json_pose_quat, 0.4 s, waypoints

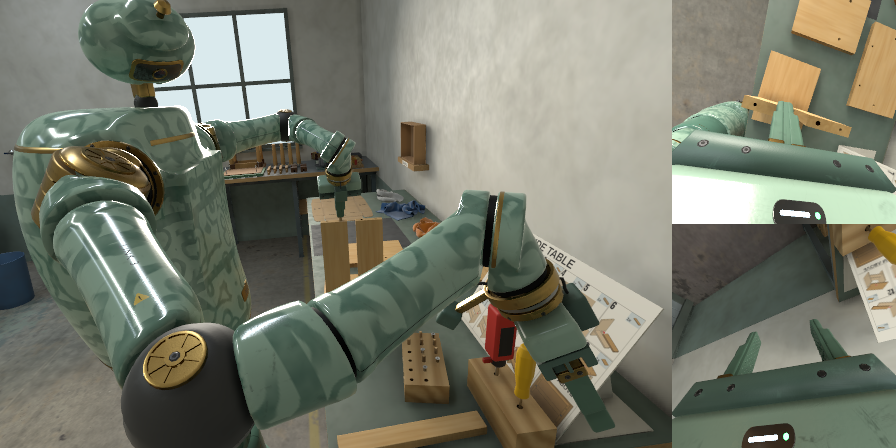R 565 -408 1127, 48 -13 -87, 26 97 0, 70. L 377 310 1127, 2 43 -90, 100 0 2, 0. Base. Camera 292 -711 1443, 6 94 -32, 99 -9 -7
{"right": {"position": [0.565, -0.408, 1.127], "rotation": [0.256, 0.126, 0.958, -0.034], "gripper": 0.070}, "left": {"position": [0.377, 0.310, 1.127], "rotation": [0.150, -0.687, -0.692, -0.162], "gripper": 0.000}, "base": [0.000, 0.000, 0.000]}

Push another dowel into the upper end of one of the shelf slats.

{"right": {"position": [0.567, -0.407, 1.127], "rotation": [0.255, 0.126, 0.958, -0.034]}, "left": {"position": [0.376, 0.310, 1.122], "rotation": [0.151, -0.688, -0.692, -0.156]}, "base": [0.000, 0.000, -0.001]}
